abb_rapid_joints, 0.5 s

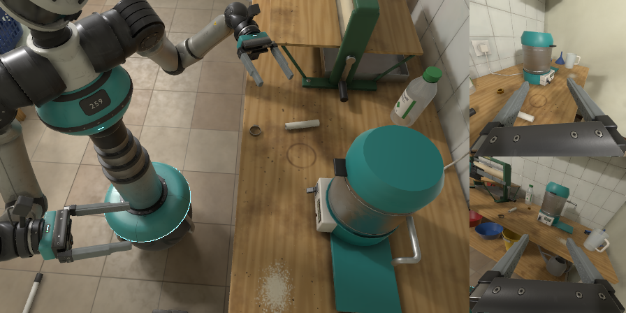R joints 9 16 21 132 -94 88 -46, 369 -103 182, 46 86 -21, 88 -42 22, 80. L joints -24 19 73 132 -80 73 -28, 283 386 191, 95 -27 -15, -24 -95 17, 80. Torso joints 176. Camera 669 -74 778, -40 34 -85, 65 76 -1
T_ROB_R: MoveAbsJ [8.6,16.3,20.5,131.9,-94.2,87.7,-45.9], vmax, fine, tool0;
T_ROB_R: g_MoveTo 80.0;
T_ROB_L: MoveAbsJ [-23.7,18.8,73.1,131.7,-79.7,73.0,-28.0], vmax, fine, tool0;
T_ROB_L: g_MoveTo 80.0;
Set_torso [176.3];

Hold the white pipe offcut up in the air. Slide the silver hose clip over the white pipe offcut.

T_ROB_R: MoveAbsJ [9.8,16.7,20.5,132.3,-94.0,88.1,-44.3], vmax, fine, tool0;
T_ROB_L: MoveAbsJ [-23.6,20.0,73.8,132.2,-79.6,73.0,-26.3], vmax, fine, tool0;
Set_torso [158.7];
